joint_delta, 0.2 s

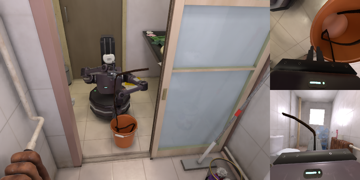R joints 133 2 -94 53 -30 -38 -71, 706 59 914, 94 10 32, 5 -99 16, 4. L joints 102 28 -94 94 -78 15 119, 500 39 320, 2 -24 -97, 63 75 -17, 9. Torso joints 31. Camera 1818 22 1556, -82 13 -56, 13 99 4

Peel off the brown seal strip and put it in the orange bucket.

R500499500499500499500497 L500500500499500500500501
